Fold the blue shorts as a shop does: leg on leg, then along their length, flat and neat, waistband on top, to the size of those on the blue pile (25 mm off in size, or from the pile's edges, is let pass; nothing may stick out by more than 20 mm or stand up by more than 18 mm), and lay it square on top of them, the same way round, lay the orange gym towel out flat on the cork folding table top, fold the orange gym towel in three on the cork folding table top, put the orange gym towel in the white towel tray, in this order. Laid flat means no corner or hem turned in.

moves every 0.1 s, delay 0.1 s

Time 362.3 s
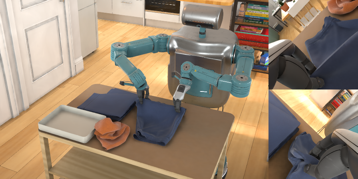C528 R513732660500600500543500590003t515538623i522556625m504556625e480676700 L558731637500600500543500590004t514469624i517451625m505450626e629686618

hold
L500499500
hold
hold
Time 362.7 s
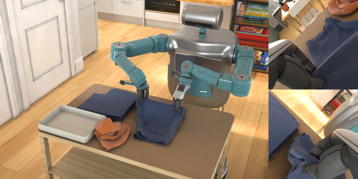C528 R513731660500600500543500590003t516538623i522556625m505556625e480676700 L558730637500600500543501590004t514469624i517451625m505450626e629685617

hold
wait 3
R500496501 L501497500e500494500
R500492501e500491501 L501492500e499488500
R500487500e501485501 L500487500499499500500e499481499
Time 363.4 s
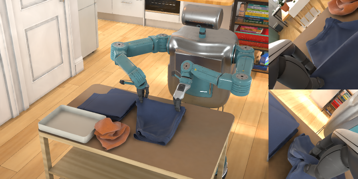C528 R513730660500600500543500590003t516538623i522556625m505556625e480675700 L558730637500600500543500590004t514469624i517451625m505450626e629684617

R500483500499500501500e501485501 L500483500e498480500
R500478500e500487502 L500478500499500500500e500476500
R500474500e500487502 L501474501498500501500e501471501
R500472500499500500500e501482502 L501472501498500501500e502467502
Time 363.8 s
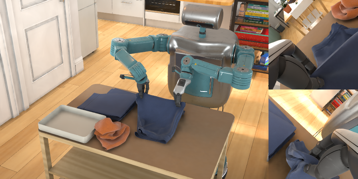C528 R513722660499600499543501590003t516538623i522556625m505556625e480669700 L558722637499600498542502591004t514469624i517451625m505450626e628676617

R500472500e502478503 L500472500498500501500e503467503
R500473501e503481502 L500472500e502472504
R500473500500500501500e503485502 L500472500499500501500e503473505
R500472500499500501500e503487502 L500472500498500501500e504471506
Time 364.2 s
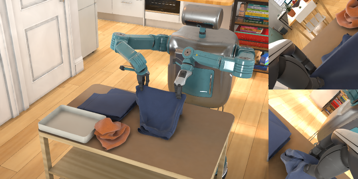C528 R513710660499600498543502590003t516538623i522556625m505556625e481662701 L558710637498600496542505591004t514469624i517451625m505450626e629662619

R500472500e503488501 L501472500e504476506
R500472501499501500500e503488502 L500472501498501500500e504481504
R500473501e503486503 L500473500498502500500e501490503
R500473502499502501500e505480504 L499472500498502501500e505486504
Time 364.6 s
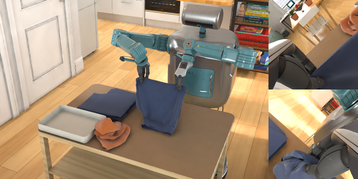C528 R513697660498600496544504590003t516538623i522556625m505556625e482655702 L558697637497600492543508590004t514469624i517450625m505450626e631652621

R500473502e507475507 L499472499499502501500
R500472502499502500500e509472507 L499472499498502501500
R500472502499502500500e511472506 L499473499498502501500
R500472503499502501500e512471509 L498472499498502501500
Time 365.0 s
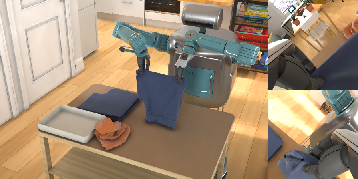C528 R513685661498600495546506589003t516538623i522556625m505556625e486643705 L557685637495599490546511588004t515469624i517450625m505450626e633645623

R500474504499503501500e512473510 L497473499498503501500
R500478506499506501500e507481511 L496478498498506501500
R499484507500508500500e501491511 L494484498498508501500
R499488509500510500500e495498512 L491488497498510501500
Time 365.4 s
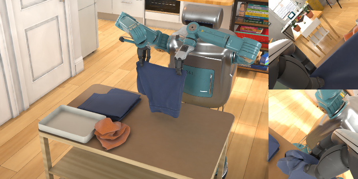C528 R513676663496600494553507585003t516537623i522556625m505556625e489635710 L555676636493599488553514584004t515469624i517450625m505450626e634642625

R499490511500511501500 L489490496499511501500
R500492513499511501500 L487492495499511501500
R500494514499511500500 L486494495499511501500
R500495513500512500500 L485495496499511501500
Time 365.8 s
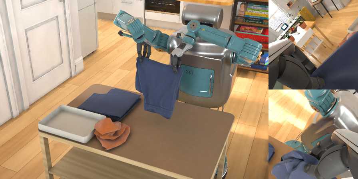C528 R512672668494600493566509575003t515538623i522556625m505556625e486635717 L550672634490599488565516574004t515469624i517450625m505450626e634644624

R501497513500511500500 L485497497499511501500
R502498511500511500500t502516494 L486498498499512502500
R502499510500511500500e491507513 L487499498499511502500
R502500509500511500500e491508512 L487500497499511502500
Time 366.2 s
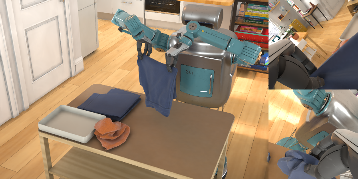C528 R513672673493600494576509564003t515538623i522556625m505556625e484635722 L544671633486598488575518563004t515469624i517450625m505451626e634646623

R501500509500511500500e492508512 L486500498499511501500
R502499509500511500500e493507513 L485500498499511501500
R502499509500511500500e493508512 L485500499500511502500
R502500509500511500500e492509512 L485499499499511502500
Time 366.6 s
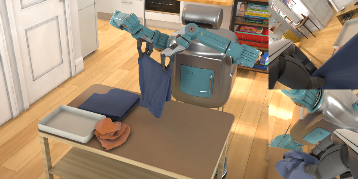C528 R514672677492600495585509551003t515538623i522556625m505556625e480638727 L538672632483598490584520551004t516469624i517450625m505451626e632649622

R502500508500511500500e493509512 L485499500499511502500
R502500508500511499500e494508511 L485500500499511502500
R502500507501511499500e494509510 L486500500500511502500
R502499507500511500500e495507511 L485500501500511502500
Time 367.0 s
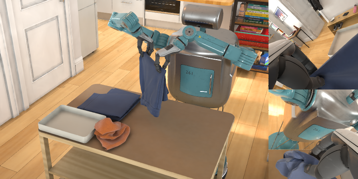C528 R514672680492600497593509536003t514538623i522556625m505556625e477642732 L531672632479597492591523536004t516469624i517450625m505451626e630652621

R503499507500511500500e496506511 L485500502499511502500
R503499506500511500500e496507509 L485500501499511502500
R503500505500511500500e495509508 L485499501500511502500
R504500505500511500500 L484499502500511502500
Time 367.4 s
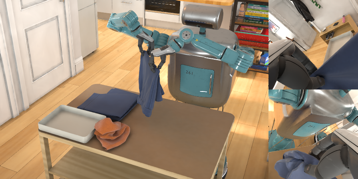C528 R516672683491600498598509519003t514538623i522556625m505556625e475646737 L524671633475597495595525519003t517469624i517450625m505451626e625656622

R504500506500511500500 L484500502500511503500
R504500505500511500500 L484500503500511503500
R503500504500511499500e496510507 L485500503499511502500
R503499503500511499500 L485500504499511502500
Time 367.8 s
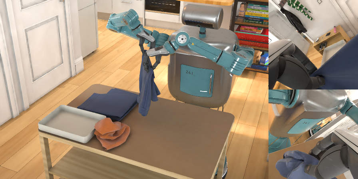C528 R517672685491600500599509505003t514538623i522556625m505556625e474647740 L518671634472596499596528505003t517469624i517450625m505451625e621659623

R502499503500511500500 L484500504500511502500
R503499503500511500500 L484499504501511502500
R503500503500511500500e498507506 L485500505500511502500e485501509
R503500502500511500500 L484500505500511502500e486496510
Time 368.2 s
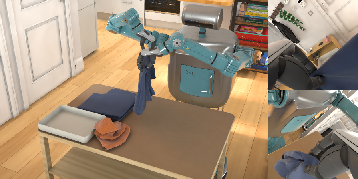C528 R519672686491600501599509486003t514538623i522556625m505556625e473651744 L510672636470595504594531487003t517468624i517450625m505451625e613662626

R503500501500511500500 L484500505500511502500e483495512
R503499501500511500500 L485499506500511502500e483495513
R503499502500511500500i498490496 L485499506500511502500e482495515
R503500501500510500500 L486499505500509501500e481496517
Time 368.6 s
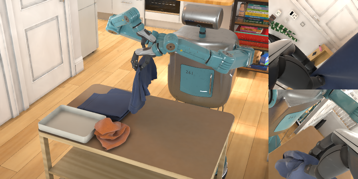C528 R520672687491600503596509472003t514538623i522556625m505556625e473652746 L504672639469594509591533474003t518468624i517450625m505451625e608660631

R502500500500508500500 L489499505500508501500e483497516
R502499500500506500500e498505501 L492500504500506501500e486497514
R501499500500504500500 L494500502500504501500e489497511
R500500500 Le494498506
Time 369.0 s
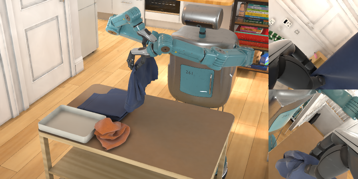C528 R520672687491600504592509461003t514538623i520556625m505556625e472654747 L499671641468594513587534464003t518468624i517450625m505451625e600659638

hold
L500500500500500500500
L500500500
hold
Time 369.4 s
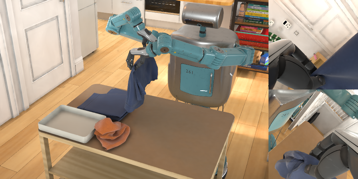C528 R520672687492600504592509461003t514538623i520556625m505556625e472653747 L499672641468594513586534463003t518468624i517450625m505451625e599659639

hold
hold
hold
hold
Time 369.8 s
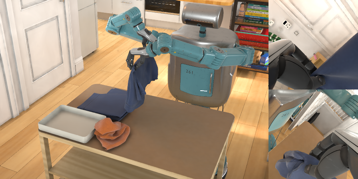C528 R520672687492600504592509461003t514538623i520556625m505556625e472653747 L499672641468594513586534463003t518468624i517450625m505451625e599659639

hold
hold
hold
hold
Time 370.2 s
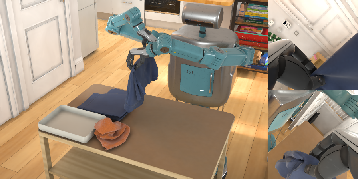C528 R520672687492600504592509461003t514538623i520556625m505556625e472653747 L499671641468594513586534463003t518468624i517450625m505451625e599659639

hold
hold
hold
hold
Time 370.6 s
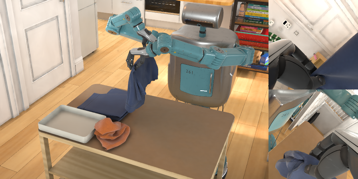C528 R520672687492600504592509461003t514538623i520556625m505556625e472653747 L499671641468594513586534463003t518468624i517450625m505451625e599659639

hold
hold
hold
hold
hold
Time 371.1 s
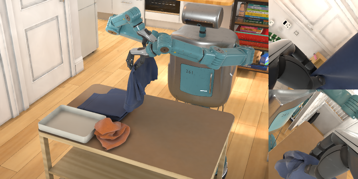C528 R520672687492600504592509461003t514538623i520556625m505556625e472653747 L499671641468594513586534463003t518468624i517450625m505451625e599659639

hold
hold
hold
hold
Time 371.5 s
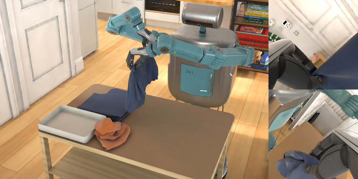C528 R520672687492600504592509461003t514538623i520556625m505556625e472653747 L499671641468594513586534463003t518468624i517450625m505451625e599659639

B500495500
B500487500
B499477500
B499467500
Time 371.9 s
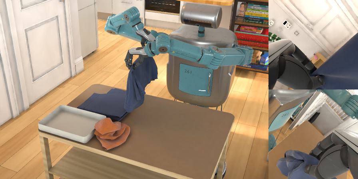C528 R518671688491600504592510461003t514538623i520556625m505556625e470653748 L496671642468594513586535463003t518468624i517450625m505451625e597659640

B500457501
B500450501
B500444500
R500500501 B500439500
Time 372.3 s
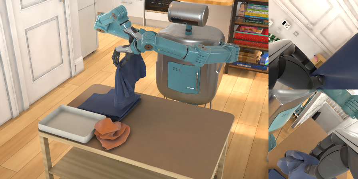C528 R500672697491600504592509461003t514538623i520556625m505556625e454653756 L478672651468594513587534464003t518468624i517450625m505451625e581659648

B500436501
B499434501
B499434501
B500435500
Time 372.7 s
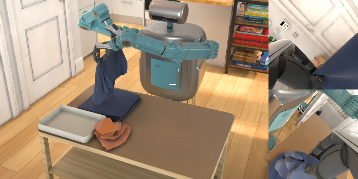C528 R470672711491600504592509462003t514538623i520556625m505556625e422653771 L449672665468594513587534464003t518468624i517450625m505451625e549659663

B500438500
B500442501
B499448501
B499455500
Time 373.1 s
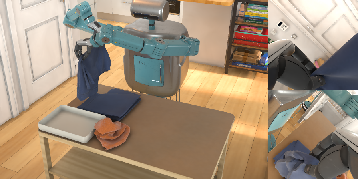C528 R449672720492600504592509462003t514538623i520556625m505556625e403653779 L428672674468594513587534464003t518468624i517450625m505451625e531659672

B500463500
B500472500
B500482500
B500492500
